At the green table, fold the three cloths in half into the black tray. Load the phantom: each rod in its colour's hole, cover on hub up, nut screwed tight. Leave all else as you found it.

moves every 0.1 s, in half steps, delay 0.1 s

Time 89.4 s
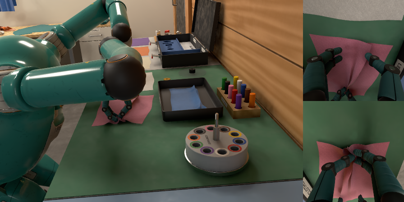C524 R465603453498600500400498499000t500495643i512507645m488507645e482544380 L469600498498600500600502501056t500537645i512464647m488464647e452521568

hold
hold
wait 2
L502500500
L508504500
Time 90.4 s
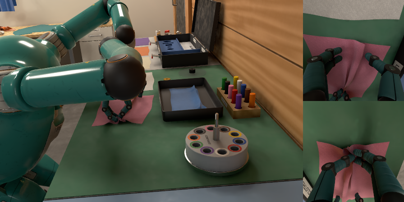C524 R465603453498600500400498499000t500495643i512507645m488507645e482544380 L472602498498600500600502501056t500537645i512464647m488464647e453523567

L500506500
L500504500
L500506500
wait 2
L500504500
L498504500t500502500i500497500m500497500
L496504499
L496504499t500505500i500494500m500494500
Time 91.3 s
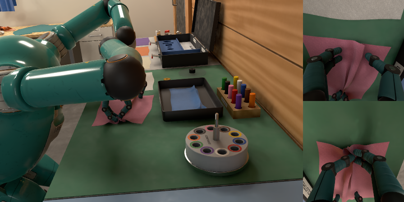C524 R465603453498600500400498499000t500495643i512507645m488507645e482544380 L472603498498600500600502501056t500538645i512464646m488464646e453523567

L494504499i500493501
L494504501t500507501i500491501m500491500
L494504501t500506501i500491501m500491500
L492504500t500508500i500489500m500491500
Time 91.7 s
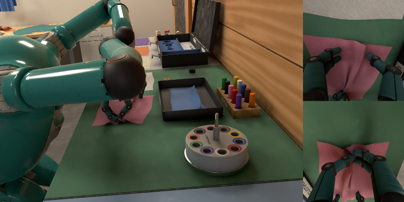C524 R465603453498600500400498499000t500495643i512507645m488507645e482544380 L471603498498600500600502501064t500542645i512461646m488459646e453523568

Lt500507500i500489500m500497500
L494506499t500508499i500487499m500499500
L494504501t500507500i500489500
L494504501t500508499i500487499m500498500
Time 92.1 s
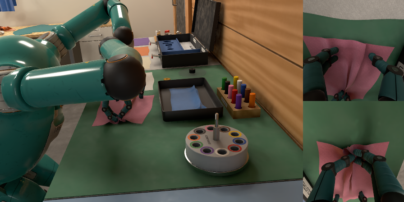C524 R465603453498600500400498499000t500495643i512507645m488507645e482544380 L470603498498600500600502501076t500548645i512455646m488454646e453523568

L494504501t500506500i500490499
Lt500507500i500489499m500495500
L496504501i500498500
L494504501t500506500i500503501m500490501
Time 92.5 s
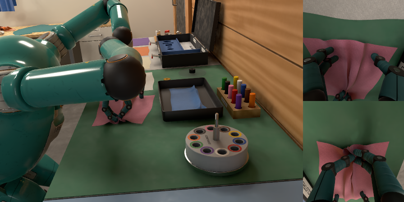C524 R465603453498600500400498499000t500495643i512507645m488507645e482544380 L469603498498600500600502501088t500554645i512443646m488454646e453523568

L494504501i500505501m500490500
L494506501t500506500i500502501m500487500
L494506501i500501500m500487499
L492504500t500505499i500498500m500484499
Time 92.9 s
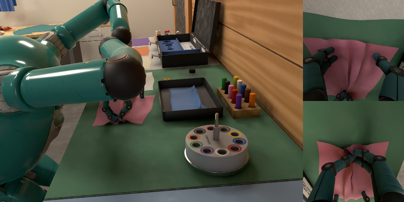C524 R465603453498600500400498499000t500495643i512507645m488507645e482544380 L468603498498600500600502501092t500558645i512446647m488451647e453523568

L494504501m500486498
L496504501t500501500i500497500m500498500
Li500496500m500505500
Lt500498500i500495500m500507501
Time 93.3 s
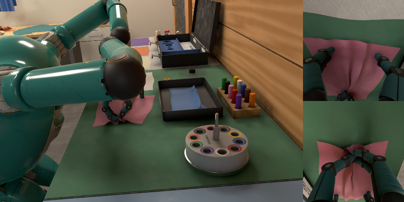C524 R465603453498600500400498499000t500495643i512507645m488507645e482544380 L467603498498600500600502501103t500562645i512447646m488436646e453523568

Lt500497500m500506501
Lt500496500i500494500
L500498500i500493500m500501500
L498494500t500497501i500493500
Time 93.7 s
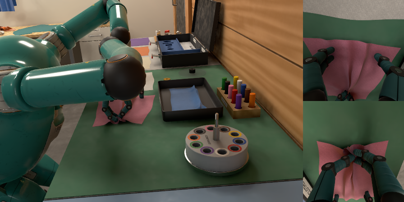C524 R465603453498600500400498499000t500495643i512507645m488507645e482544380 L467603498498600500600502501098t500560645i512445647m488444647e453523568

L498490500i500498500
L498488502i500502500
L500490500i500503500
hold
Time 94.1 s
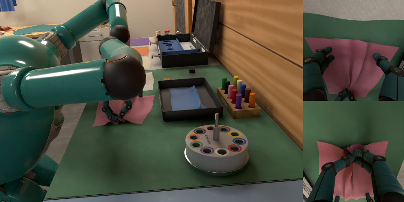C524 R465603453498600500400498499000t500495643i512507645m488507645e482544380 L467601498498600500600502501097t500557646i512442647m488443647e452522568

hold
L500500500t500497500i500504500m500505500
Lt500489500i500512500m500512500
Lm500512500
Lt500491500i500512500m500512500
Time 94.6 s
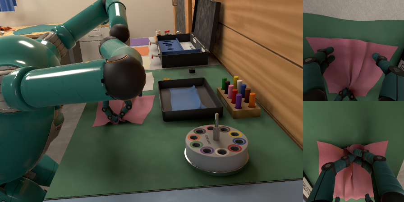C524 R465603453498600500400498499000t500495643i512507645m488507645e482544380 L467601498498600500600502501090t500554646i512447647m488447646e452522568

Lt500495500i500505500m500505500
Lt500496500i500505500m500504500
Lt500506500i500501500m500501500
Lt500497500i500508500m500508500
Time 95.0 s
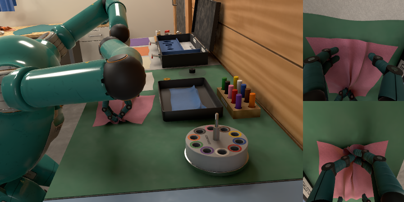C524 R465603453498600500400498499000t500495643i512507645m488507645e482544380 L467601498498600500600502501071t500545646i512457647m488457646e452522568

Lt500499500i500501500m500501500
Lt500496500
Li500500499m500499500
L498500500t500498500i500499500m500498500
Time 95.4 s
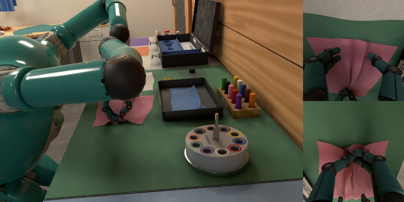C524 R465603453498600500400498499000t500495643i512507645m488507645e482544380 L467601498498600500600502501067t500544646i512460647m488460646e452522568

Lm500499500
hold
hold
L498500500
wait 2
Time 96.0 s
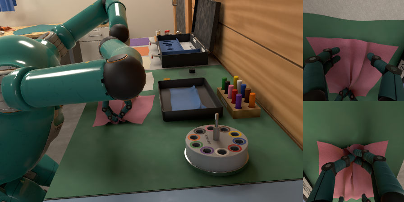C524 R465603453498600500400498499000t500495643i512507645m488507645e482544380 L466601498498600500600502501066t500543646i512459647m488459646e452521568

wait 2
L498502502
L498506502
L500510500
hold
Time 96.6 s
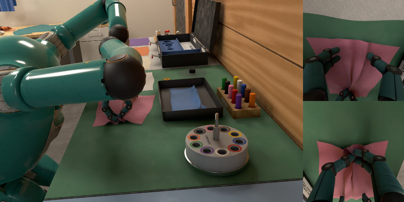C524 R465603453498600500400498499000t500495643i512507645m488507645e482544380 L466602498498600500600502501066t500543646i512459647m488459646e452522568

hold
hold
L500502500
L500504500
L500506500
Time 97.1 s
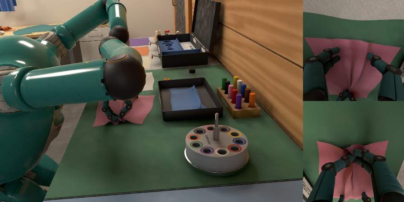C524 R465603453498600500400498499000t500495643i512507645m488507645e482544380 L466602498498600500600502501066t500543646i512459647m488459646e452522568

L500508500
L498506500
L498508500
L500506500t500499500
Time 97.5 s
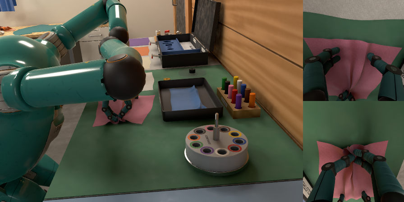C524 R465603453499600500400499499000t500495643i512507645m488507645e482544380 L466603497499600500600501501066t500543646i512459646m488459646e453523568

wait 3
R500500500
hold
hold
Lt500495500i500505500m500505500
hold
hold
Lt500499500i500501500m500501500
Lt500487498i500510499m500508499
Lt500475495i500519497m500518497
